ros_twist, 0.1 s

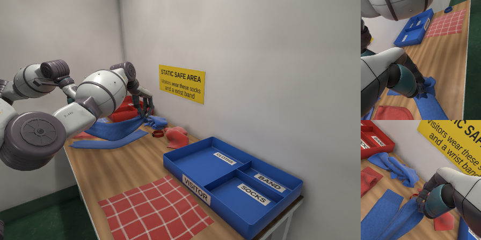R 765 -6 142, 0 0 -100, 95 31 0, 0, tips 20 54 151, 30 69 154, 5 66 153. L 495 37 147, 0 1 -100, -66 75 1, 0, tips 20 -48 154, 27 -67 155, 6 -64 154. Base. Camera 382 -884 477, 54 76 -36, 82 -57 1

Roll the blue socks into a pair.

right_twist: {linear: {x: -0.002, y: 0.018, z: -0.015}, angular: {x: 0.00, y: 0.00, z: 0.00}}
right_gripper: {position: 0.000}
right_thumb: {thumb_x: 0.000, thumb_y: 0.000, thumb_z: 0.000}
right_index: {index_x: 0.000, index_y: 0.000, index_z: 0.000}
right_middle: {middle_x: 0.000, middle_y: 0.000, middle_z: 0.000}
left_twist: {linear: {x: 0.003, y: 0.016, z: -0.020}, angular: {x: 0.00, y: 0.00, z: 0.00}}
left_gripper: {position: 0.000}
left_thumb: {thumb_x: 0.000, thumb_y: 0.000, thumb_z: 0.000}
left_index: {index_x: 0.000, index_y: 0.000, index_z: 0.000}
left_middle: {middle_x: 0.000, middle_y: 0.000, middle_z: 0.000}
cmd_vel: {linear: {x: 0.000, y: 0.000}, angular: {z: 0.00}}
